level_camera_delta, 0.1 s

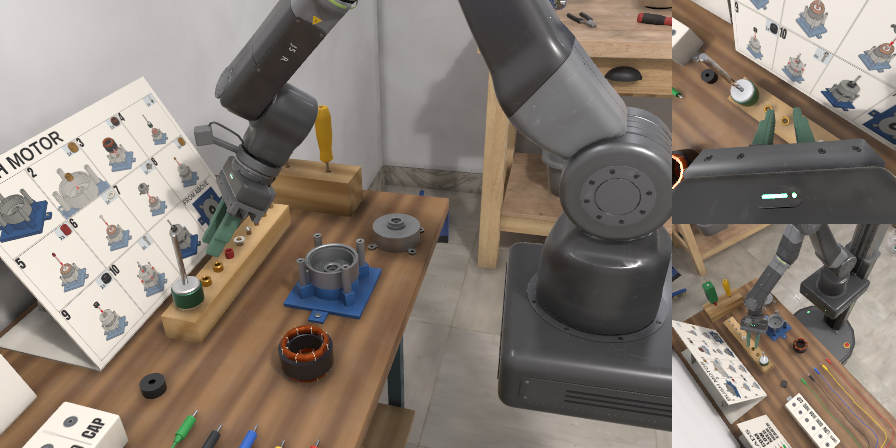R -218 488 769, -56 80 -20, -33 0 94, 26. Camera 579, -4 52 85, 100 7 0

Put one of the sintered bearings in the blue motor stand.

R499504500
